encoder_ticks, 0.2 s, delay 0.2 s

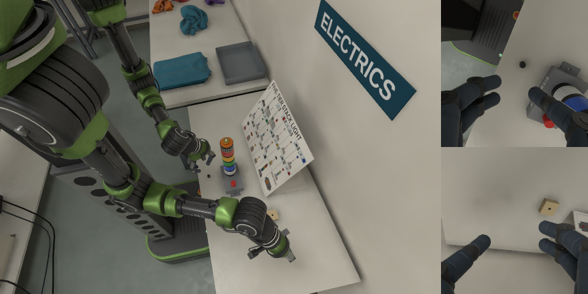R joints 26 -12 113 -14 -62 -128, 444 -384 171, 30 17 -94, -36 93 5, 56, tips 0 -37 145, 12 37 147, -12 36 147. L joints -70 -13 109 -38 -95 -94, 237 -34 128, -4 0 -100, 94 33 -4, 32, tips 0 25 146, 12 -24 146, -12 -24 147. Torso joints 740. Base. Camera 301 -519 947, 3 56 -83, 98 -18 -9
2349,1912,3333,1890,1342,594,56,0,-37,145,12,37,147,-12,36,147,1247,1897,3288,1616,968,974,32,0,25,146,12,-24,146,-12,-24,147,740,0,0,2048

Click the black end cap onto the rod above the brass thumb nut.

2349,1911,3333,1890,1342,594,57,0,-37,145,12,36,147,-12,36,147,1283,1915,3142,1621,1023,1129,32,0,24,146,12,-24,146,-12,-24,147,740,0,0,2048
